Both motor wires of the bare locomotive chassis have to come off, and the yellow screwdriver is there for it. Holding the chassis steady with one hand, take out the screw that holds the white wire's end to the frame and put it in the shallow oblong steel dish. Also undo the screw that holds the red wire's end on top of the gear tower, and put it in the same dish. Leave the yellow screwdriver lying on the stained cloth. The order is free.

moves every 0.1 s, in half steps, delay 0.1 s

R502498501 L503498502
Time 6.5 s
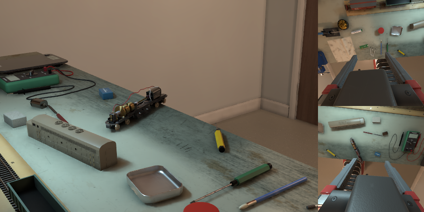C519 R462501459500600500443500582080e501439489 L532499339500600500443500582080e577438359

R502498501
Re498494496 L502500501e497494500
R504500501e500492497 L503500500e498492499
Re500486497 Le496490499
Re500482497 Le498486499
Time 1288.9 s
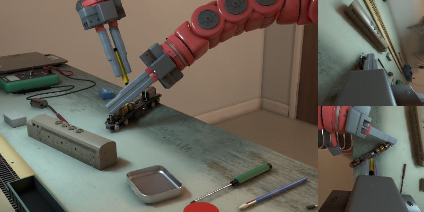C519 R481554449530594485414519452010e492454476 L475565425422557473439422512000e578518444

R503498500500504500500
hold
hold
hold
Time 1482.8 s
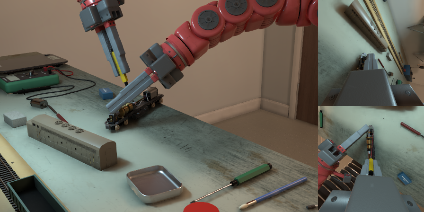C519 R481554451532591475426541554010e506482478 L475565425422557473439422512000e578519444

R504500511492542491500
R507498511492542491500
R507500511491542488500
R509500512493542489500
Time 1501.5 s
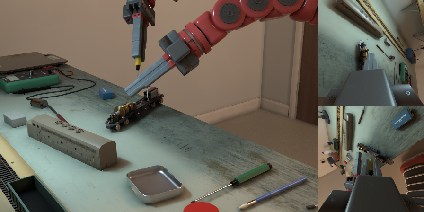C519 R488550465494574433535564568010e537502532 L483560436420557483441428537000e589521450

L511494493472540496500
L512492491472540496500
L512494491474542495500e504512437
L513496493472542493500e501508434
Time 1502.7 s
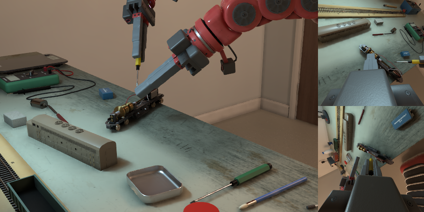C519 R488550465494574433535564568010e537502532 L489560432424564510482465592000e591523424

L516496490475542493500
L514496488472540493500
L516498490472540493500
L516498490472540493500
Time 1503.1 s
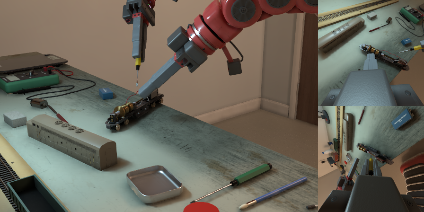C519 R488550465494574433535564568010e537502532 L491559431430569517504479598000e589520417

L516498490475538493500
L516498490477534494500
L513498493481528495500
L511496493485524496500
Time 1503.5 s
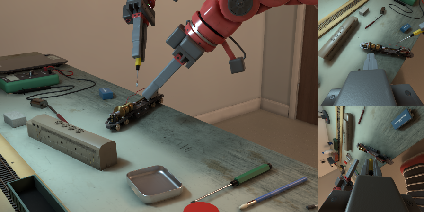C519 R488550465494574433535564568010e537502532 L493560429436574521524493597000e586516412

hold
L504496498496508499500
hold
hold
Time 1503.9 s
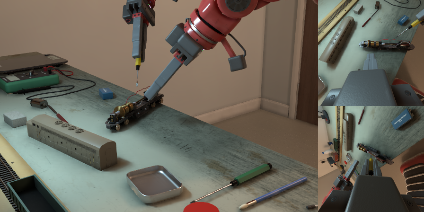C519 R488550465494574433535564568010e537502532 L494559428440577523534499594000e585515410

hold
R503496500
Re496502499 L501496498e497500495
Re494506501 Le495506493
R503496500e493510502 Le493512492
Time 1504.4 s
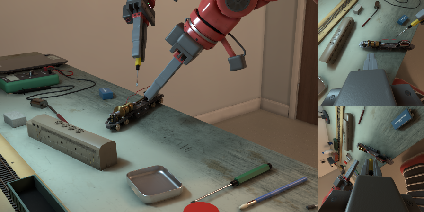C519 R488549465494574433535564568010e537502532 L494559428440577523534499594000e585514410

Re492516504 L503496500e492518494
R503496500e489518504 Le492524494
Re488522506 Le489528494
R504496498e488524506 Le488530493
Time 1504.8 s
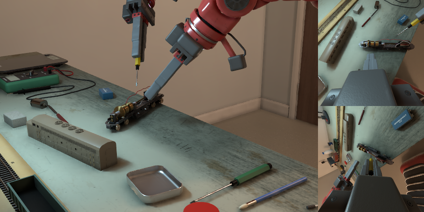C519 R488549465494574433536564568010e537504533 L494559428440577522534499594000e584517409

Re486526505 Le486530492
Re485526506 Le486528492
Re486526505 Le485528493
Re486524505 Le487526495
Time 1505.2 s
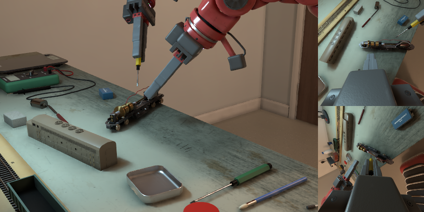C519 R488549465494574433535564568010e535508534 L494559428440577522534500594000e582522408

R503498500e488520503 Le488522496
Re489516501 L503498500e490518497
Re492512501 Le490512497
hold
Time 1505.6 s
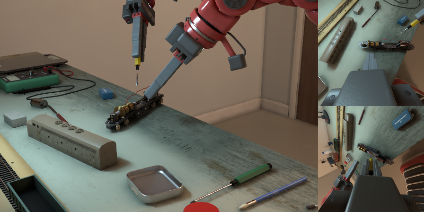C519 R488549465494574433536564568010e534511535 L494559428440577522534500594000e581526407

hold
hold
hold
R500500500495506496500e500518497
R498502499491514493500
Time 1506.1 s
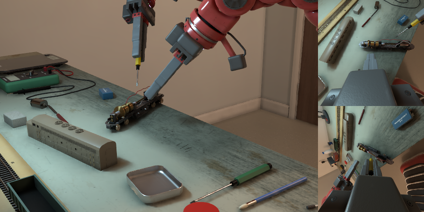C519 R488549465494574433536564568010e533512535 L494559428440577523534499594000e580527407

R496502499486524486500
R493502499481530482500
R493502499478534480500
R493502499476536481500
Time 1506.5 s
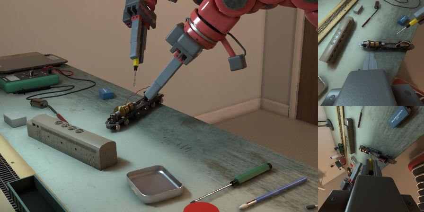C519 R487550465491569428549566557010e535515536 L494559428440577523534499594000e580527407

R493504499475538480500
R494504501475538480500
R492502501475536480500
R492502501476536479500
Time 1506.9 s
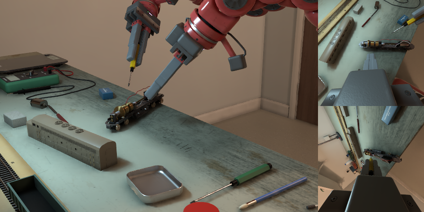C519 R485551465483560422566566536010e541520538 L494559428440577523534499594000e580527407

R492504501476536479500
R490504500476538479500
R492504501476538481500
R490504503476538481500
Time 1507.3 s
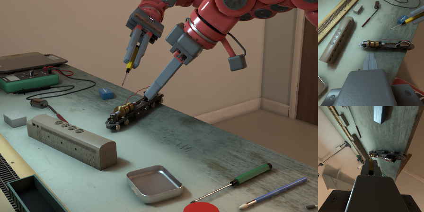C519 R483552465473552419579560512010e546524539 L494559428440577523534499594000e580527407

R492506504476536481500
R489504504475536480500
R489504504476536479500
R492504504476538479500
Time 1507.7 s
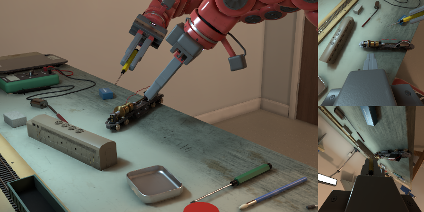C519 R481553466462545419585551488010e553528540 L494559428440577523534499594000e580527407

R492506504476538479500
R491504505476536481500e535518494
R491504505476536481500e533522490
R491506505475536480500e533520490
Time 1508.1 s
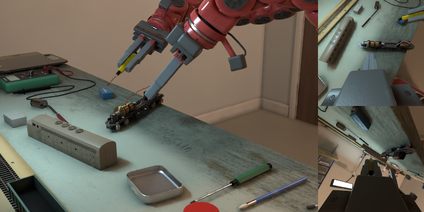C519 R479554467450539423586537464010e558530540 L494559428440577523534499594000e580527407

R491506505475538480500e530514491
R489506507476536479500e526512490
R491506505478538480500e524508489
R492508507476536481500e524510489
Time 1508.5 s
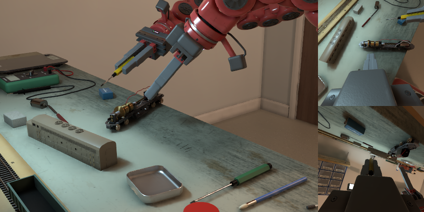C519 R477556467440536429579521443010e563533538 L494559428440577523534499594000e580527407

R492510504474534485500e523514487
R493514502473528492500
R493528499472522501500
R493540499473516509500
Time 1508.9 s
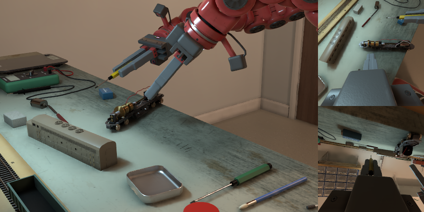C519 R475559468429530436568504427010e568538535 L494559428440577523534499594000e580527407

R493552499475510516500
R497550495478506518500
R500542490481502521500
R503528487485500519500
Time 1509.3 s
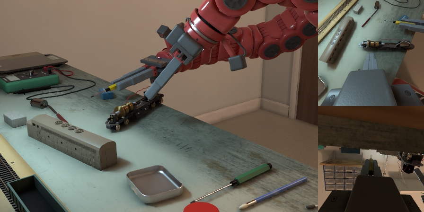C519 R474567468424516437564499423010e574551523 L494559428440577522534499594000e580527407

R501514488492498514500
hold
hold
hold
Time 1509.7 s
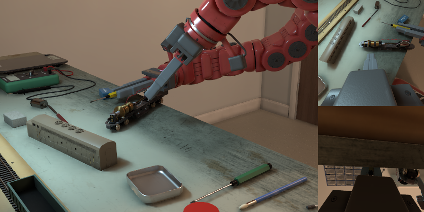C519 R474569466424507436564500423010e576558513 L494559428440577522534499594000e580527407

hold
hold
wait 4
R502506501
R502514501
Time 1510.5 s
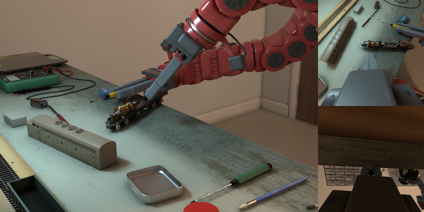C519 R474570467424507436564500423010e576558513 L494559428440577523534499594000e580527407

R502518501
R502514501
R501508498
R503502500500500500510
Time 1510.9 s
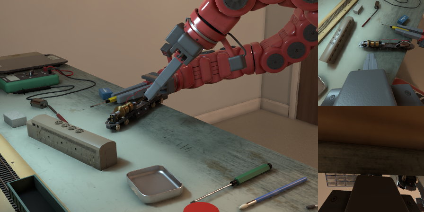C519 R474573467423507436564500423010e575559512 L494559428440577523534499594000e580527407

R503500500500500500509
R503498500
hold
hold
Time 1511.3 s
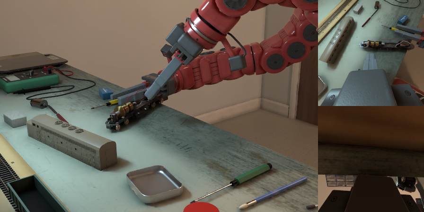C519 R474573467423508436564500423019e575559511 L494559428440577523534499594000e580527407

hold
R502478501500500500517
R503462502501498498500
R508454503506496492500
R511460506513492487500
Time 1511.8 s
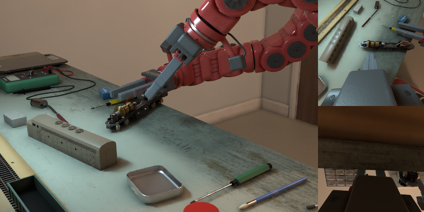C519 R474570467424508436565500424030e576558513 L494559428440577523534499594000e580527407

R513464505516490482500
R515468504516488482500e472434585
R513474503515490484500
R513478500511492489500
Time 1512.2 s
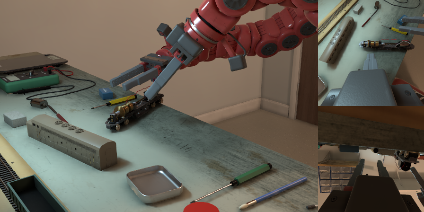C519 R475564468429522433569501427036e573550525 L494559428440577523534499594000e580527407

R510488500507496491500
R506494502504498495500
hold
R503496500
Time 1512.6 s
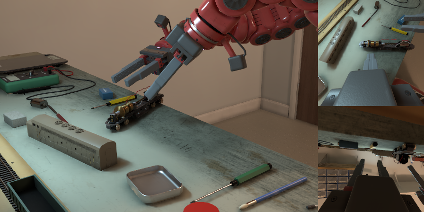C519 R477563468432528432571500429036e570543532 L494559428440577523534499594000e580527407

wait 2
R512494494503494500500
R523490487505486497500
R535486482509476495500
R544486476512470491500
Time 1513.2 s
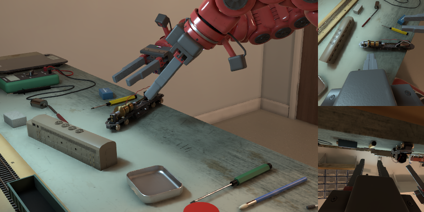C519 R478562468434529431573501431036e570542533 L494559428440577523534499594000e580527407

R548484474513466490500
R551486474514464488500
R549490477512468491500
R547498479511474493500
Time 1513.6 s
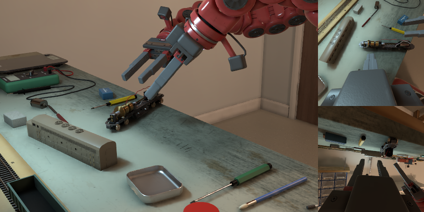C519 R485560463448537423583501445036e566537536 L494559428440577523534499594000e580527407

R544510479507484495500
R538516481
R527514488
hold
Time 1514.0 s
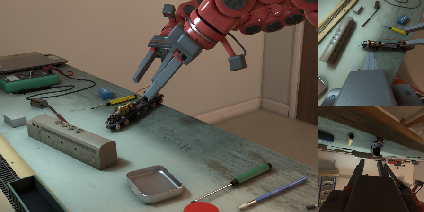C519 R492562460459542419589500454036e566536536 L494559428440577523534499594000e580527407

hold
hold
hold
R501510496
R499524492
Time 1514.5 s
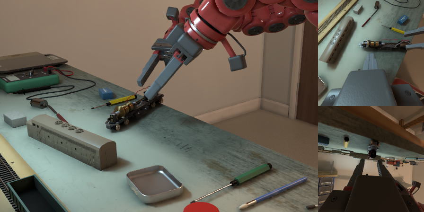C519 R493563459459542419589500455036e567536536 L494559428440577523534499594000e580527407

R499532489
R499528492500502500500
R501518496
hold
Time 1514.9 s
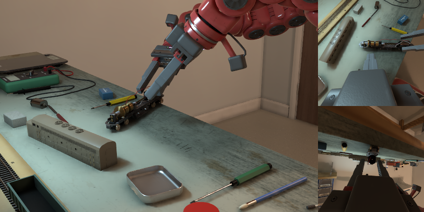C519 R493567458459542419589500455036e567539534 L494559428440577523534499594000e580527407

hold
hold
R501498498502500501464
hold
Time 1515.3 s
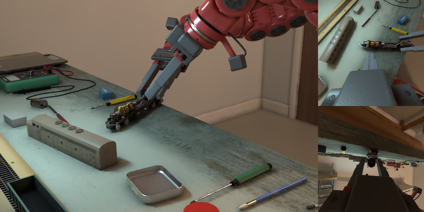C519 R493568458458542420589500454036e567540533 L494559428440577523534499594000e580527407

hold
R503498500500500500500
hold
hold
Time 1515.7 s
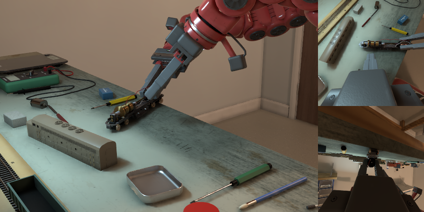C519 R493568457458542420589500454019e567540533 L494559428440577523534499594000e580527407

hold
hold
hold
hold
R503498500500500500510
